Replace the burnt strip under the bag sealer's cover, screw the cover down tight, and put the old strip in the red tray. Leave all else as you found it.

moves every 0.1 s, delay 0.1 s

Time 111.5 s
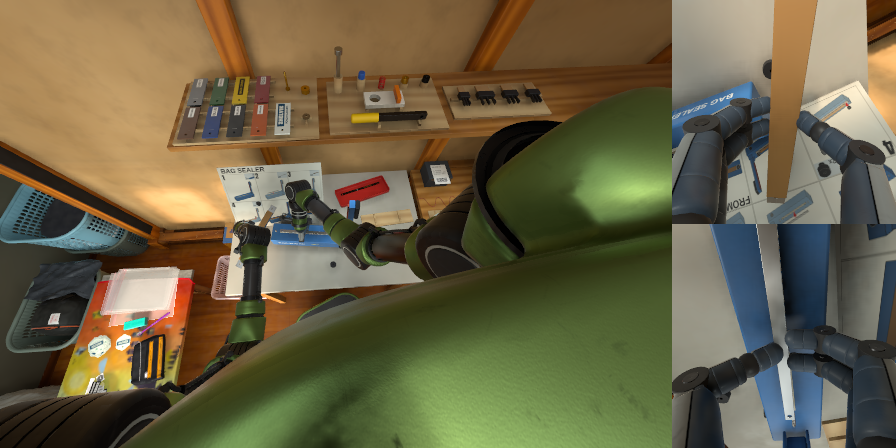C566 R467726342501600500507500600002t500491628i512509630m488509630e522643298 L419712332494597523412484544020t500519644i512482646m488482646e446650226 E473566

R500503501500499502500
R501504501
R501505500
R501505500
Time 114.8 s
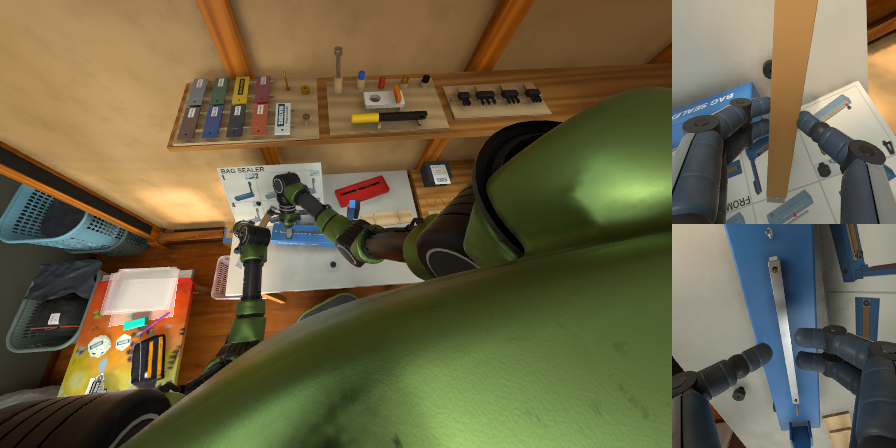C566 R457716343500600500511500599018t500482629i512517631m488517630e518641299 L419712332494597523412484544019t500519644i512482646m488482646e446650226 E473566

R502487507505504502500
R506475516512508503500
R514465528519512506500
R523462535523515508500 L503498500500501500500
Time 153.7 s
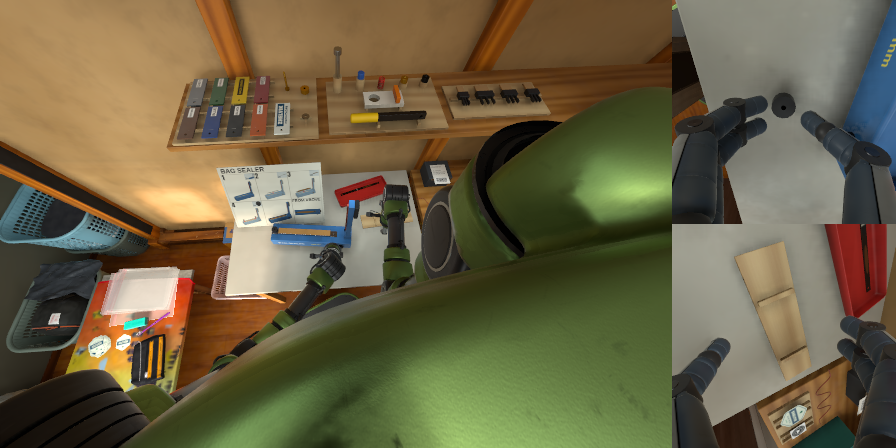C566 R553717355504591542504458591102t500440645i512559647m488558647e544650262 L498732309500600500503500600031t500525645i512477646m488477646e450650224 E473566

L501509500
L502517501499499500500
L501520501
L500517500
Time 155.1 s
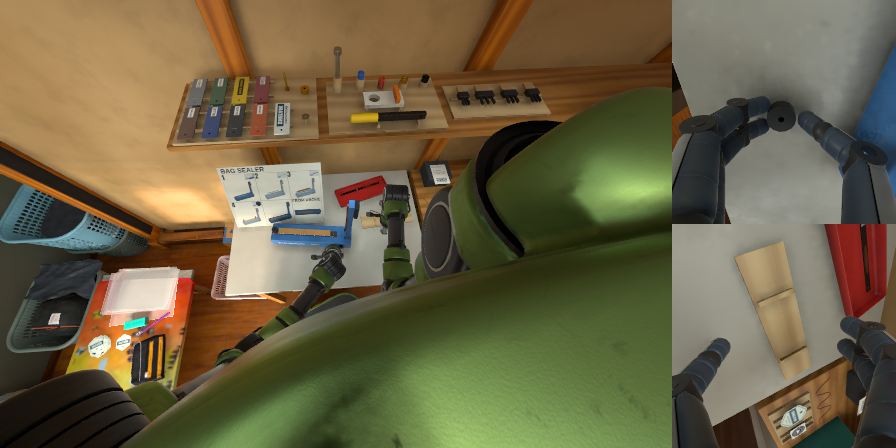C566 R553717355504591542505458591102t500440645i512559647m488558647e544649262 L498739310500600499502501600024t500521645i512480646m488480646e452649228 E473566

Lt500496500i500504500m500504500
Lt500501500i500499500m500504500
Lt500499500i500501500m500499500
Lt500494498i500504499m500503499
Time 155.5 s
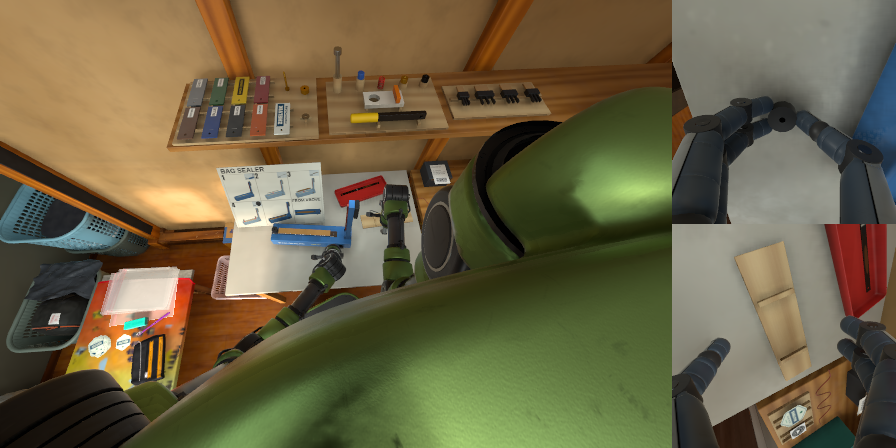C566 R553717355504591542505458591102t500440645i512559647m488558647e544650262 L498739310500600499502501600020t500520646i512481647m488483647e452649228 E473566

Lt500489496i500508498m500506498
Lt500491497
Lt500492497m500507497
L500498499i500508498
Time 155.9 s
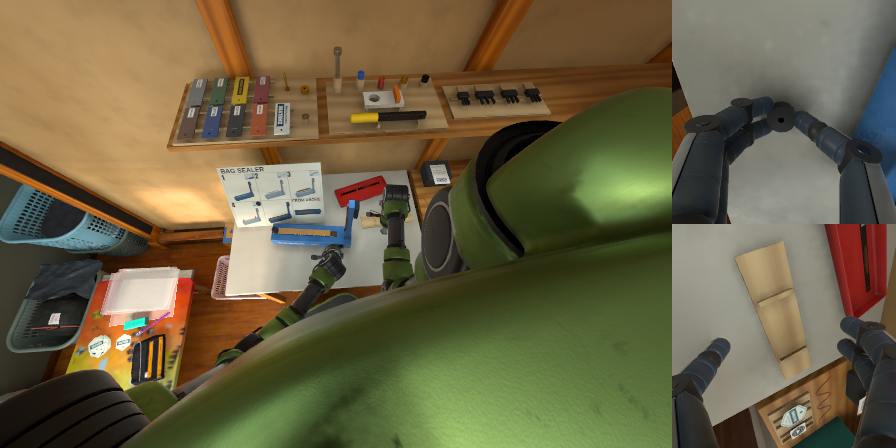C566 R553717355504591542505458591102t500440645i512559647m488558647e544649262 L498739310500600499502501600017t500517645i512482647m488483646e452649228 E473566

L500489499
L500478499t500492497i500508497m500507498
L500462499t500491497
L500451500
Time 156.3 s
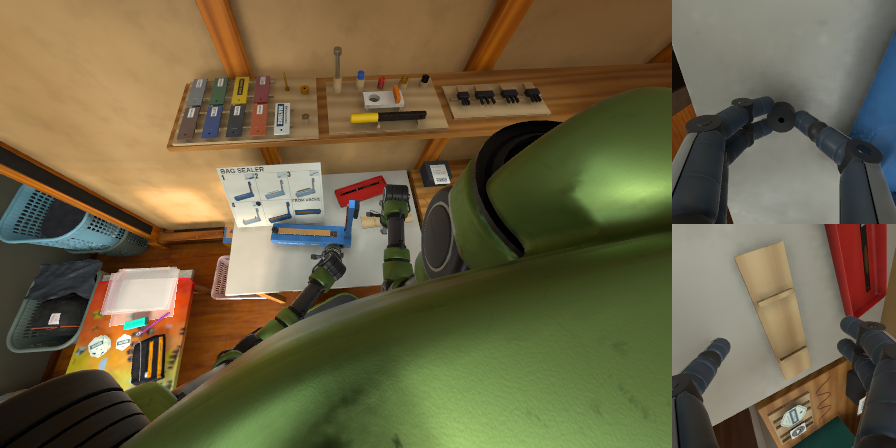C566 R553717355504591542505458591102t500440645i512559647m488558647e544649262 L498734310500600500502500600017t500517645i512483647m488483646e450650226 E473566

L500446508500499500500m500508498
L500450519500498500500t500490496i500509497m500509497
L501465537500495500500t500489496i500510497
R500500499 L501481552500493500500m500509497
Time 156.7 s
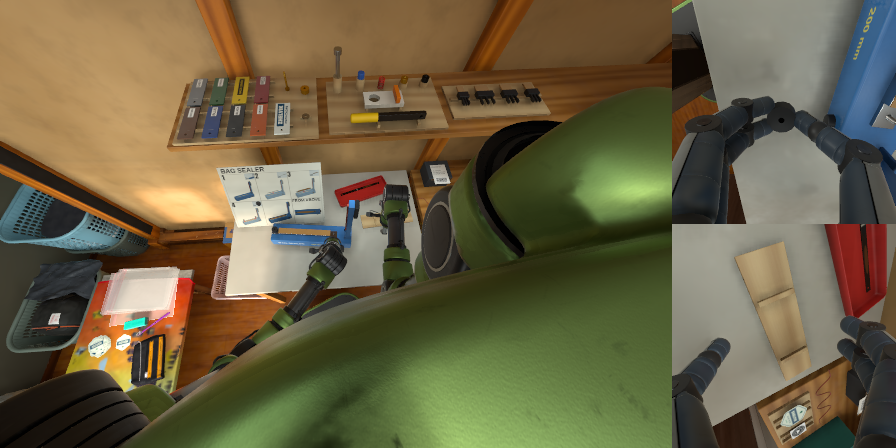C566 R553717355504591542504458591102t500440645i512559647m488558647e544650263 L499718314500600500501500600016t500517645i512483646m488484646e451649227 E473566

L501494561500492500500
L501499563500492500500
L500505552500493500500
L500509536501495500500
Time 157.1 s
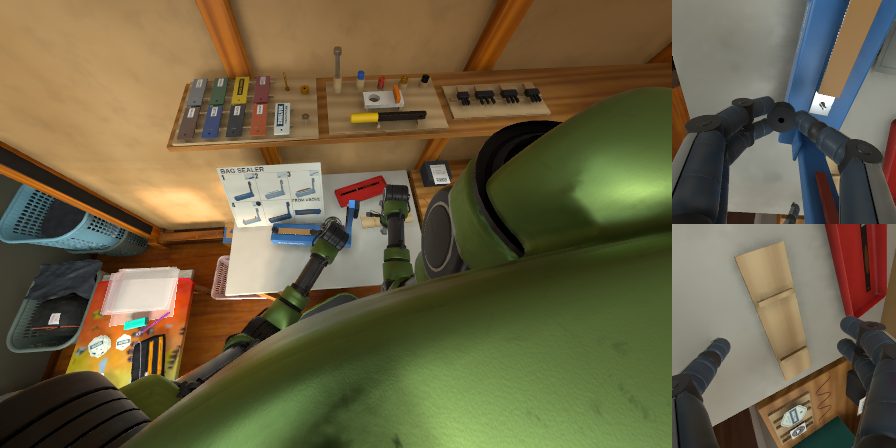C566 R553717355504591542505458591102t500440645i512559647m488558647e544649262 L499716334500600499492501600016t500517645i512483646m488484646e459646244 E473566

L499508519501497500500
hold
hold
hold
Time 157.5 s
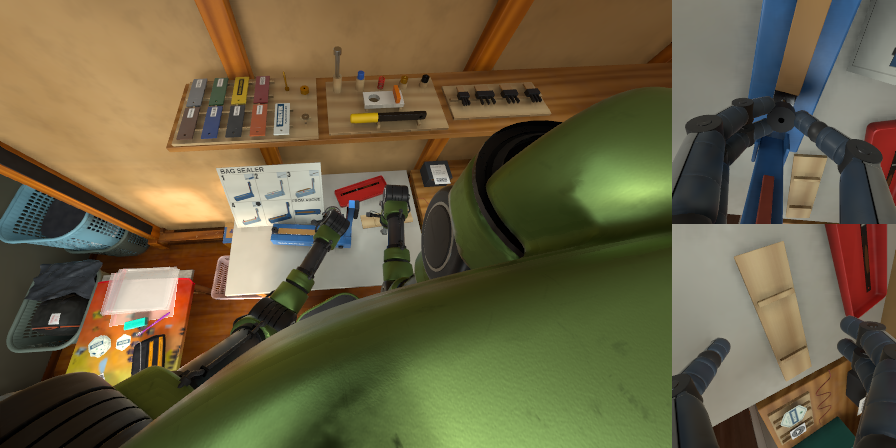C566 R553717355504591542505458591102t500440645i512559647m488558647e544649262 L499718341500600500488500599016t500517645i512483646m488484646e462644249 E473566

hold
L500500499
L500501499499500500500
L500501499497500500500
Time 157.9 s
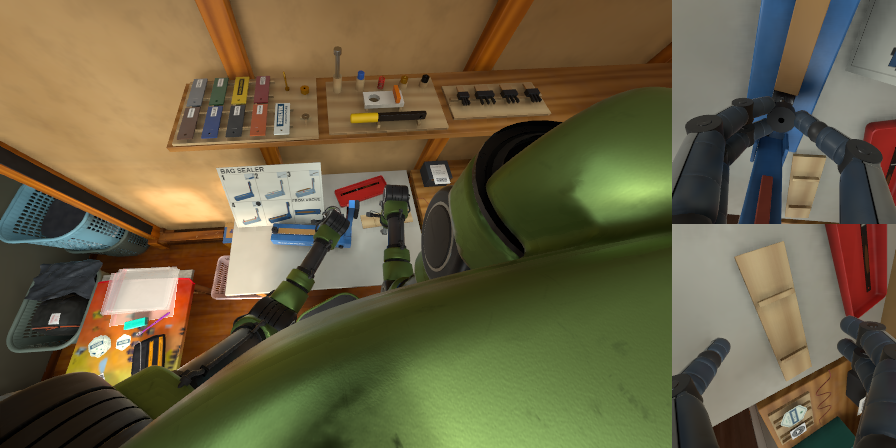C566 R553717355504591542505458591102t500440645i512559647m488558647e544649262 L499718341500600499488501599016t500517645i512483646m488484646e462644249 E473566

L499502499497500500500
L499503500
L499505500499502500500
L500505499499505500500
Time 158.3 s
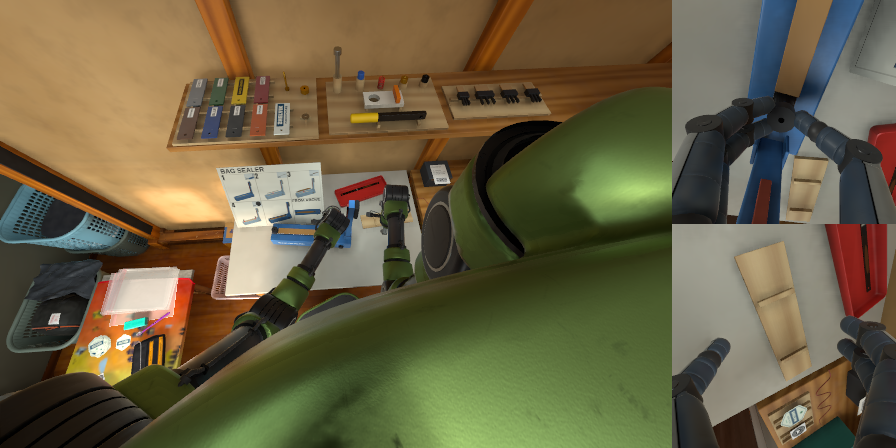C566 R553717355504591542505458591102t500440645i512559647m488558647e544649262 L499720341500600497489503599016t500517645i512483646m488484646e462643251 E473566

L500506499500510500500
L500506499500514500500
L499505499500513500500
L500503499501509500500
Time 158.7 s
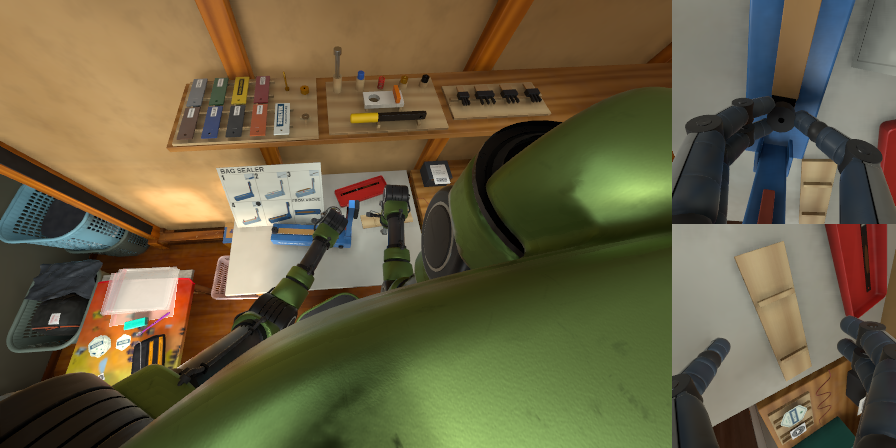C566 R553717355504591542505458591102t500440645i512559647m488558647e544649262 L499722341499600496503504600016t500516644i512483646m488484646e462643251 E473566

hold
hold
L500499499500499500500
L499499499500498500500
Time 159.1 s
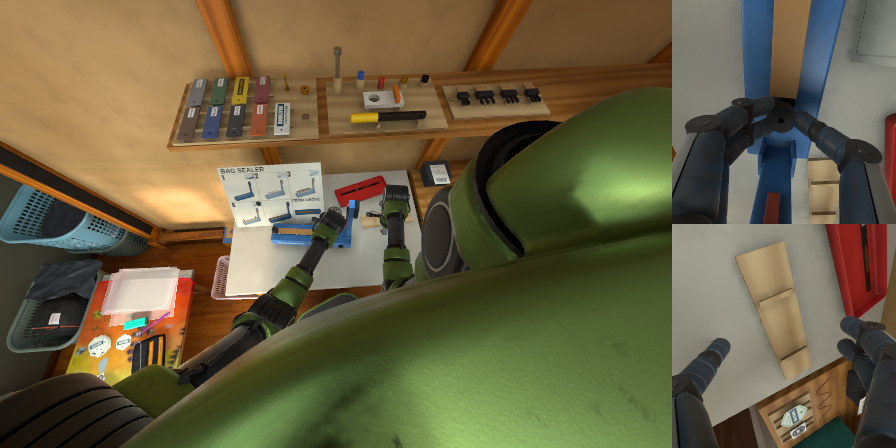C566 R553717355504591542505458591102t500440645i512559647m488558647e544650262 L499722342499600497505503600016t500516644i512483646m488484646e462643251 E473566

L500500499500498500500
hold
hold
hold
L500500499500499500500t500493497i500508497m500508497
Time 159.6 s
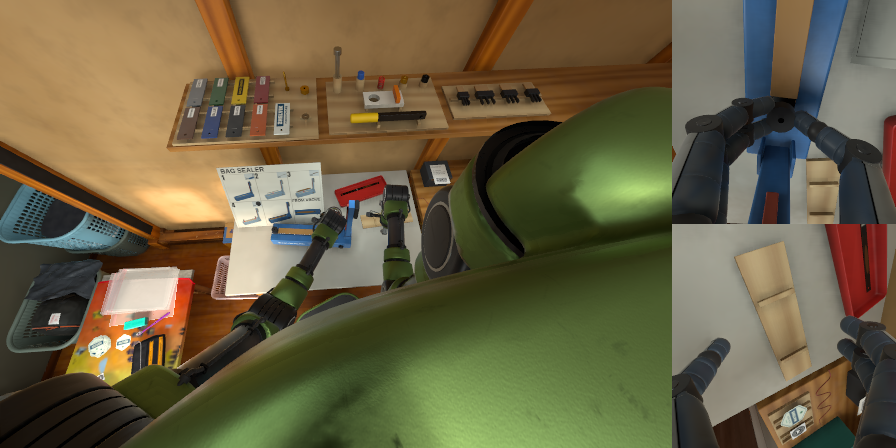C566 R553717355504591542505458591102t500440645i512559647m488558647e544649262 L499722341499600496504504600016t500516644i512483646m488484646e462643251 E473566

L499500499500498500500t500498499i500503499m500503499
Lt500501500i500499500m500499500
Lt500502500i500498500m500498500
Lt500503500i500497500m500497500
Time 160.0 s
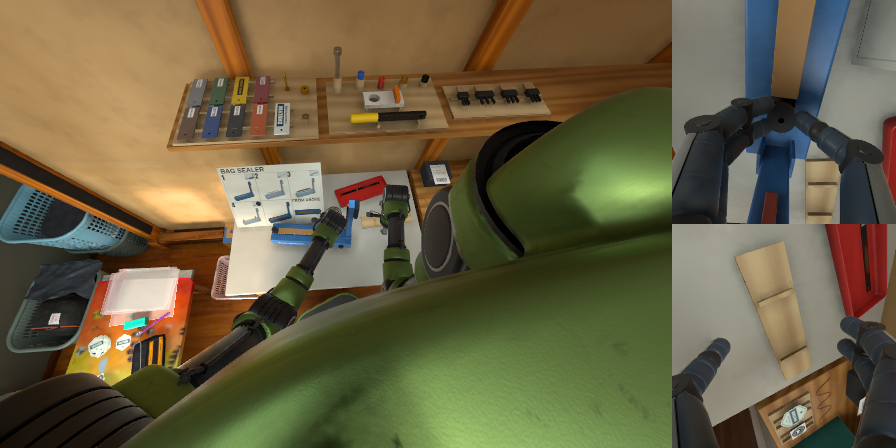C566 R553717355504591542505458591102t500440645i512559647m488558647e544649262 L499722341499600496502504600019t500518645i512482647m488482646e462643251 E473566

Lt500504500i500496500m500496500
Li500496500
L500499498
L502499497500500498500t500502500m500498500
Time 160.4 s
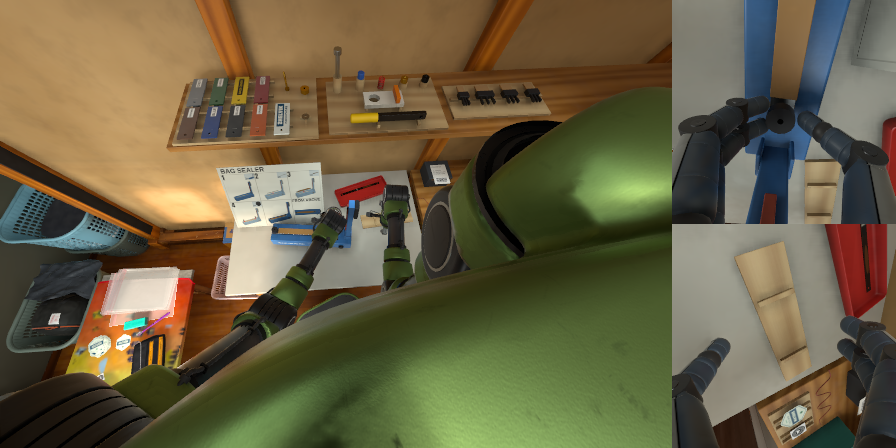C566 R553717355504591542505458591102t500440645i512559647m488558647e544649262 L499722341499600496502504600027t500522645i512478647m488478646e462643251 E473566

L510498489502501490500t500502501
L517496481503502482500
L514496474503502483500
L506497472
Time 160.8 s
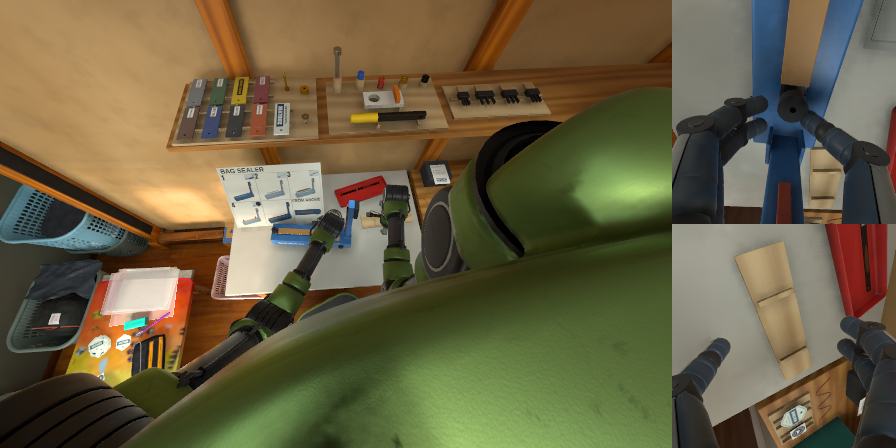C566 R553717355504591542505458591102t500440645i512559647m488558647e544649262 L503721336514599498504501600030t500524646i512477647m488477646e458646244 E473566

L490499474
L477500479
L468499492
L464499505500499500500t500501500
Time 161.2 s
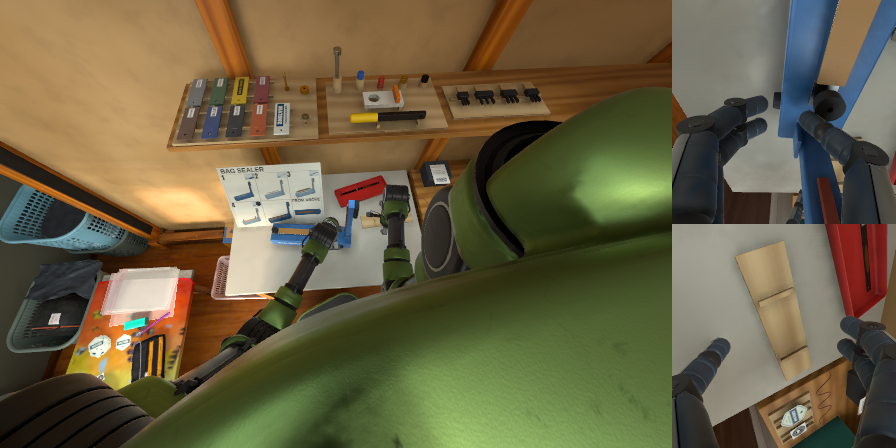C566 R553717355504591542505458591102t500440645i512559647m488558647e543650262 L499721330517598499505500600027t500521645i512477647m488477646e453648236 E473566

L473499518
L487500525t500505501
L507500523t500502500
L523501516
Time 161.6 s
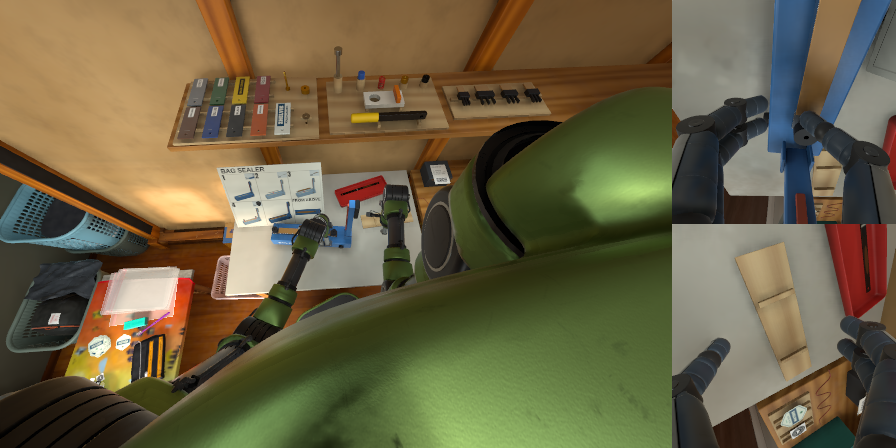C566 R554717355504591542504458591102t500440645i512559647m488558647e545649262 L494721336518598499504500600031t500525645i512477647m488477646e454647240 E473566

L532500504
L533499493t500499500
L524499481
L511500474t500496500
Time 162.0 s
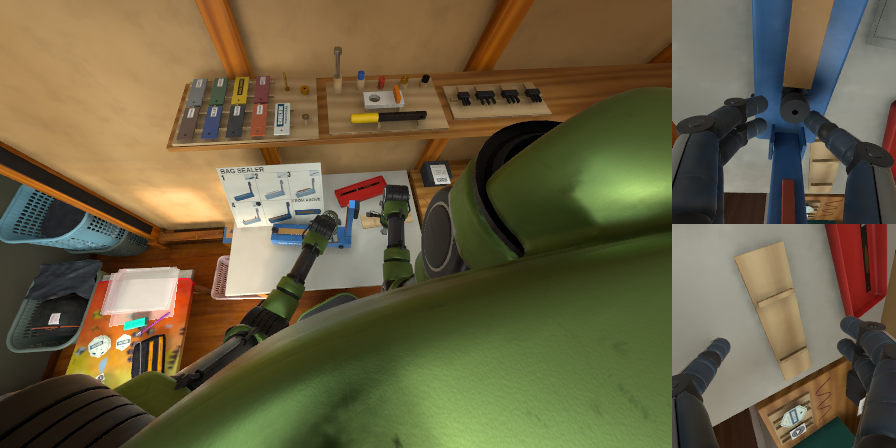C566 R553717355504591542505458591102t500440645i512559647m488558647e544649262 L503721336517598499504500600032t500526646i512477647m488477646e457646242 E473566

L492500474
L477500480
L467499493
L464499506t500501500
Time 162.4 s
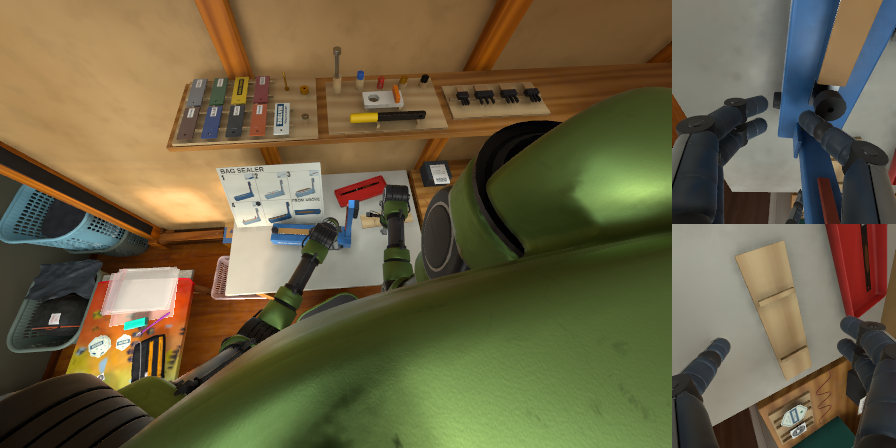C566 R553717355504591542505458591102t500440645i512559647m488558647e544650262 L499721330518598499504500600026t500520645i512477647m488477646e453648236 E473566

L474499518t500504500
L488500524t500505500
L507500522t500502500
L522501516
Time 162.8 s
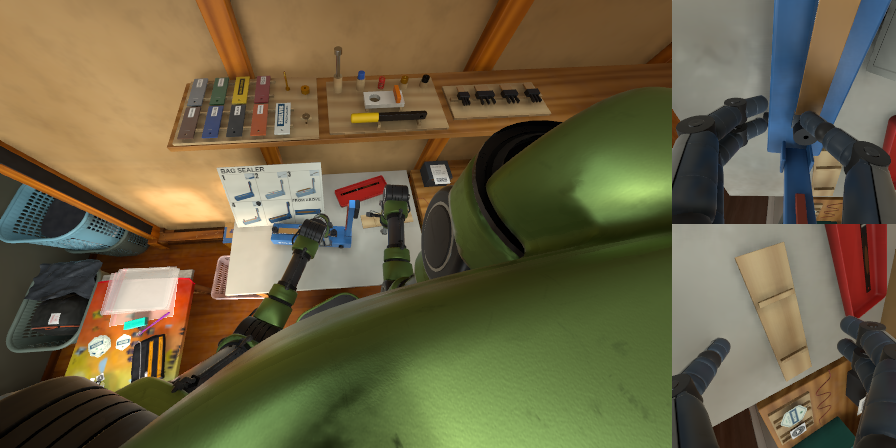C566 R553717355504591542504458591102t500440645i512559647m488558647e544649262 L495721337518598499504500600031t500525645i512477647m488477646e454647240 E473566

L532500504
L534499493
L524499481t500498500
L510500474t500496500
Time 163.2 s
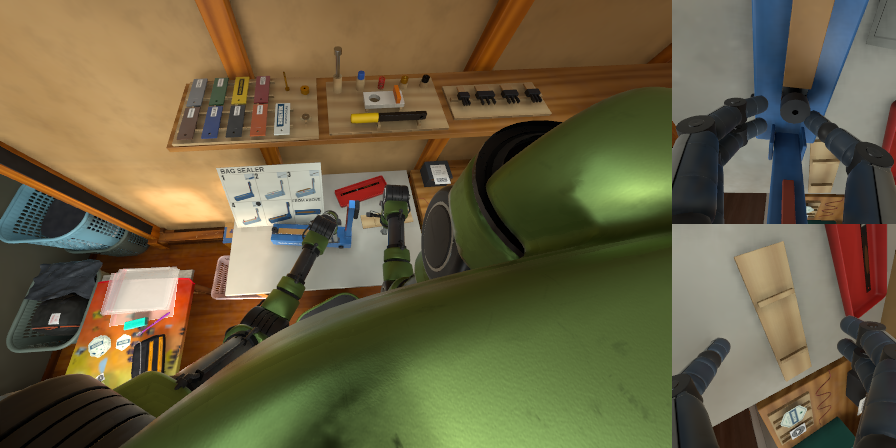C566 R553717355504591542505458591102t500440645i512559647m488558647e544649262 L503721336517598499504500600032t500526646i512477647m488477646e457646242 E473566

L492500474
L477500480
L468499493
L464499506t500501500
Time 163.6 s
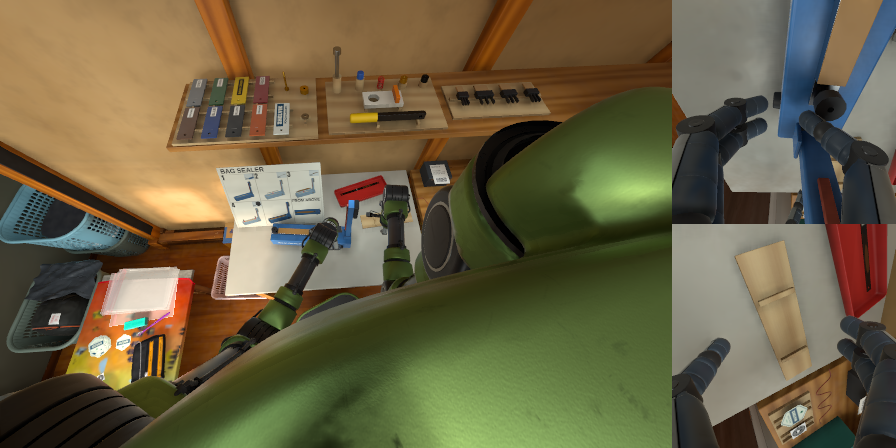C566 R553717355504591542505458591102t500440645i512559647m488558647e544650262 L499721330518598500504500600026t500520645i512477647m488477646e453648236 E473566

L473499518
L488500524t500505501
L507500522t500502500
L522501516
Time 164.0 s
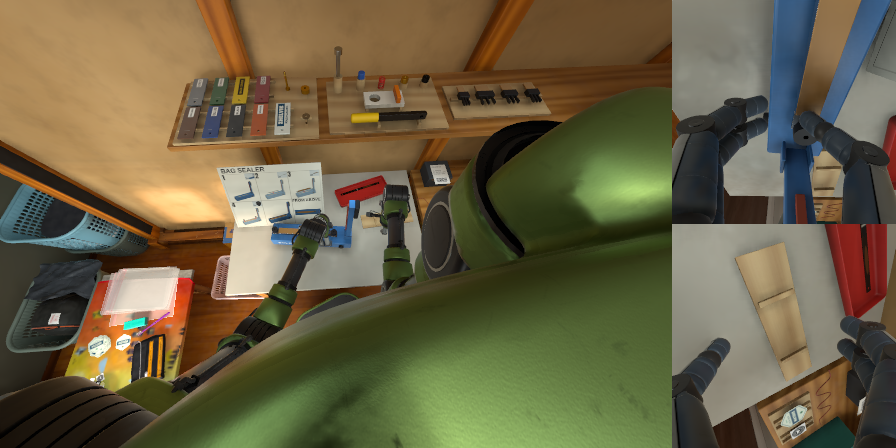C566 R554717355504591542504458591102t500440645i512559647m488558647e544649262 L494721336518598499504500600030t500524646i512477647m488477646e454647240 E473566

L532500504
L534499493
L525499481
L511500474t500496499
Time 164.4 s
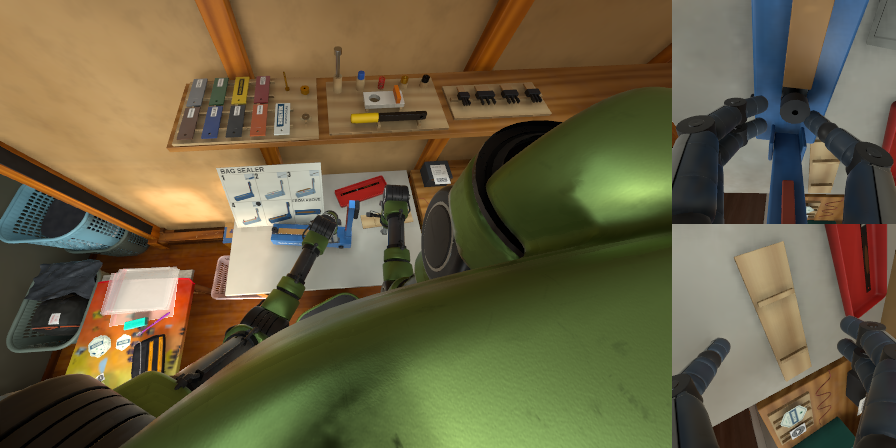C566 R553717355504591542505458591102t500440645i512559647m488558647e544649262 L503721336517599499504500600032t500526646i512477647m488477646e457646243 E473566

L492500474t500498500
L476500480
L467499493
L464499506
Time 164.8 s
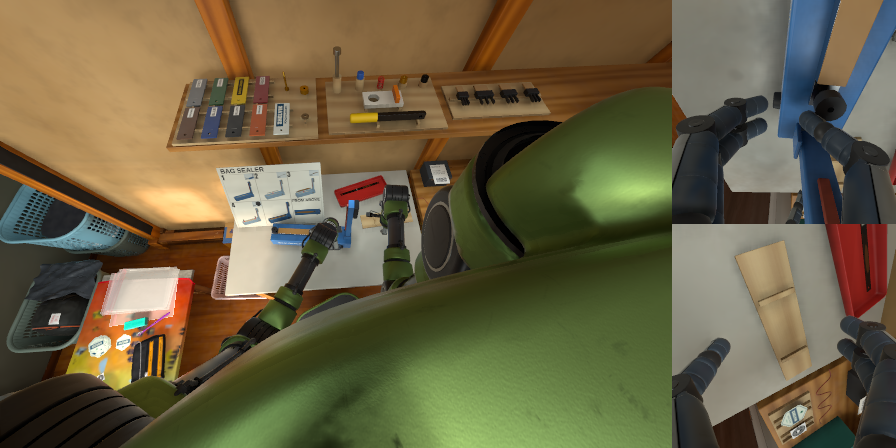C566 R553717355504591542505458591102t500440645i512559647m488558647e543650263 L499721330518598500504500600026t500520645i512477647m488477646e453648236 E473566

L474499518t500505501
L488500524t500505501
L507500522t500502500
L522501515
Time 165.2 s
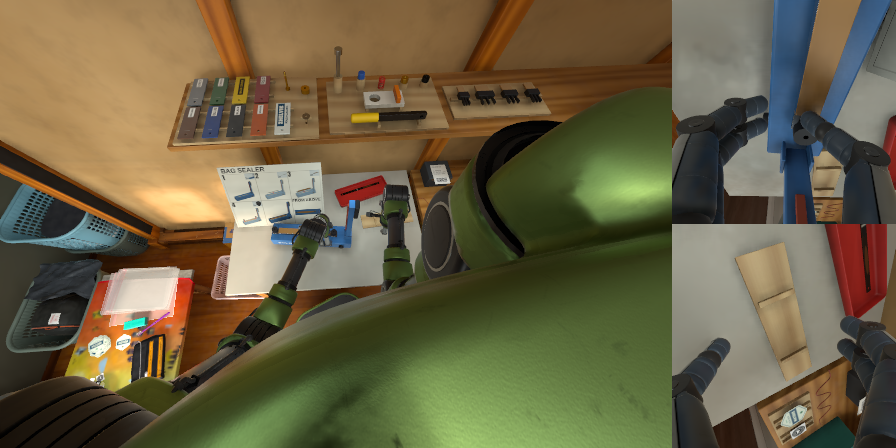C566 R553717355504591542504458591102t500440645i512559647m488558647e544649262 L495721337518598499504500600031t500525646i512477647m488477646e454647240 E473566

L532500504t500499500
L534499493
L524499481
L511500474t500496499
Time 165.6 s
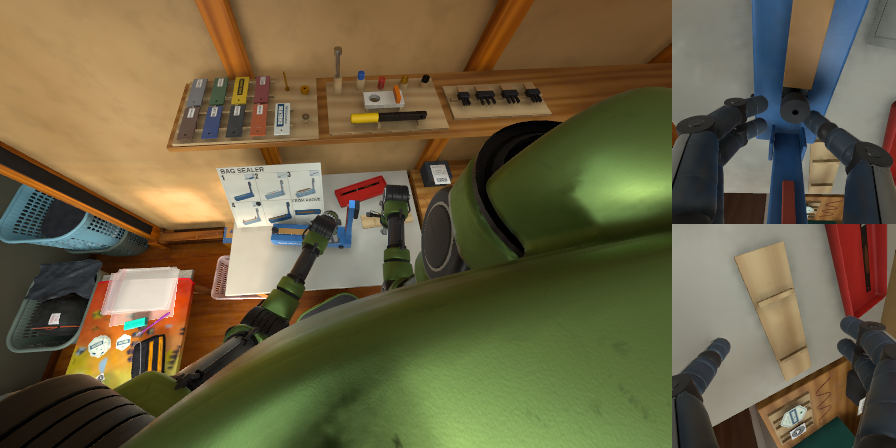C566 R553717355504591542505458591102t500440645i512559647m488558647e544649262 L503721336517598499504500600032t500526646i512477647m488477646e457646243 E473566

L492500475
L477500480t500499500
L467499493
L464499505
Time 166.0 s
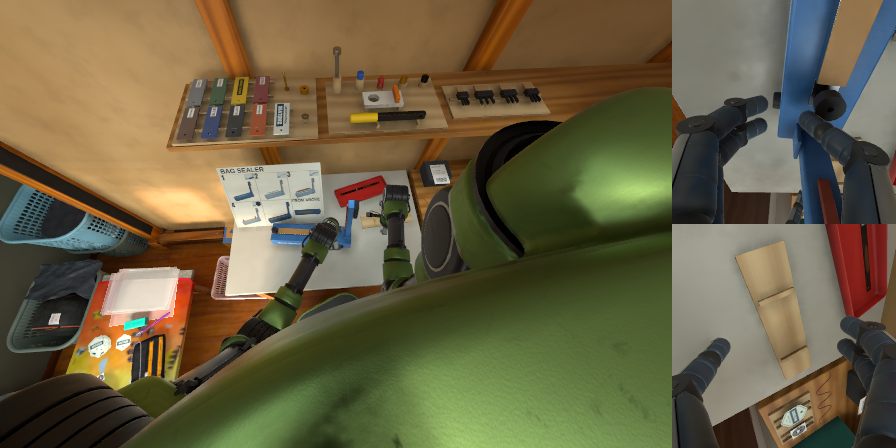C566 R553717355504591542505458591102t500440645i512559647m488558647e544650262 L499721330518598500504500600026t500520645i512477647m488477646e453648236 E473566

L473499518t500504501
L488499525t500505501
L507500523t500502500
L523501515
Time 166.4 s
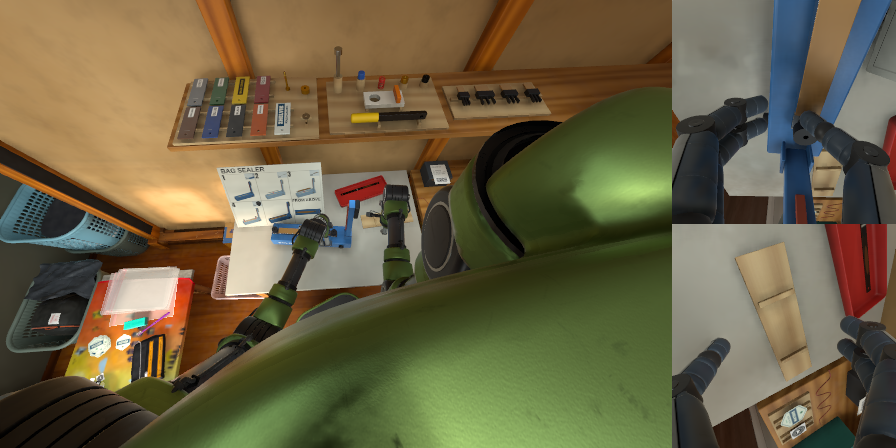C566 R554717355504591542504458591102t500440645i512559647m488558647e544649262 L494721337518598499504500600031t500525646i512477647m488477646e454647240 E473566

L532500503
L533500492t500499500
L524500481
L510500475t500496499
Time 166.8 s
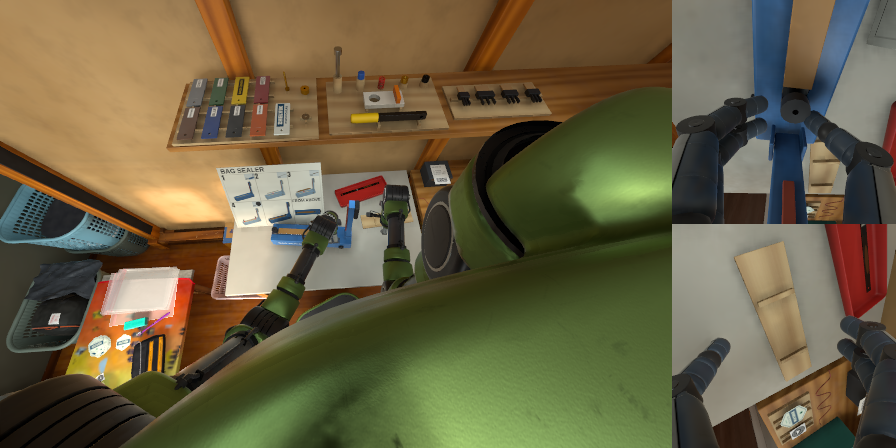C566 R553717355504591542505458591102t500440645i512559647m488558647e544649262 L504721335517598499504500600031t500525646i512477647m488477646e457646243 E473566

L492499475
L477499480t500499500
L468499492
L464500505
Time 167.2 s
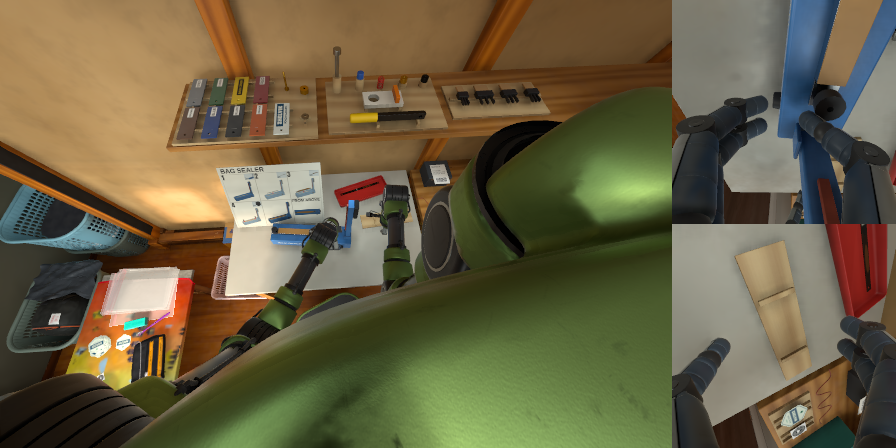C566 R553717355504591542505458591102t500440645i512559647m488558647e543650262 L499721330518598500504500600027t500521645i512477647m488477646e453648236 E473566

L473500518t500504501
L488500525500500502500t500505501
L509501527500500510500t500502500
L523502524500500518500
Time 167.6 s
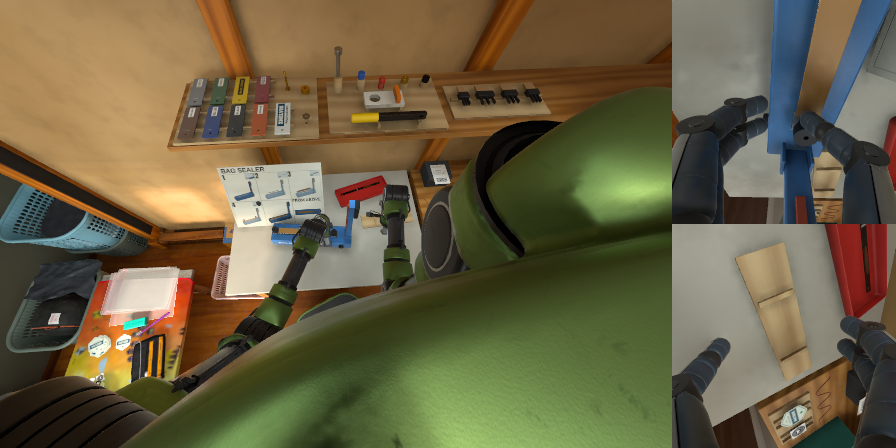C566 R554717355504591542504458591102t500440645i512559647m488558647e545649262 L494722337515599499504500600031t500525645i512477647m488477646e455647241 E473566

L524500516501500516500
L515499508501500510500
hold
hold
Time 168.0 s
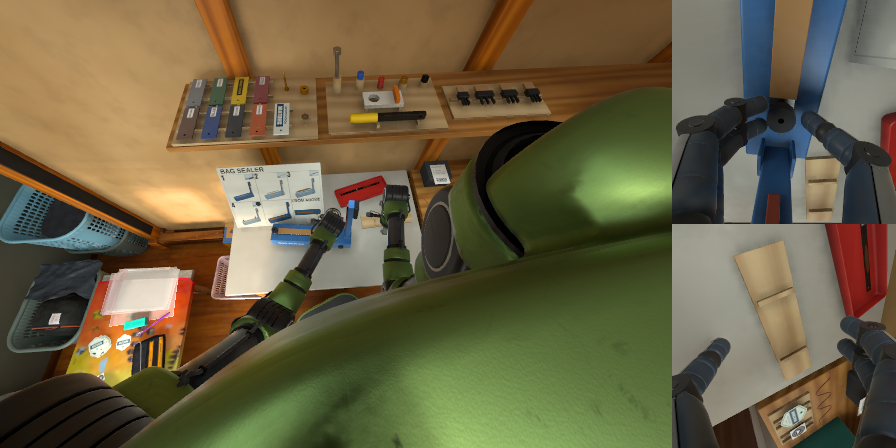C566 R553717355504591542505458591102t500440645i512559647m488558647e543649262 L499722341500600500504500600031t500525645i512477647m488477646e460644249 E473566

hold
hold
hold
L511498489500501490500
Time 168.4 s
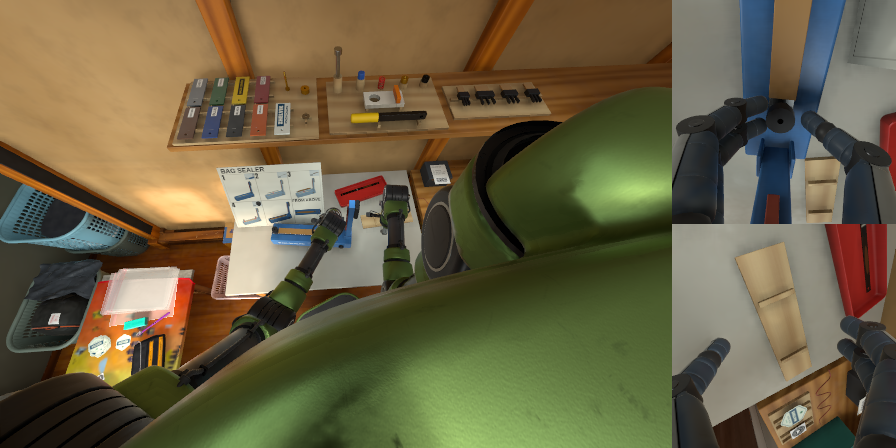C566 R553717355504591542504458591102t500440645i512559647m488558647e544649262 L499722341500600500504500600031t500525645i512477647m488477646e461644249 E473566

L519497480500501482500
L516497472500501483500
L506498471
L490499473
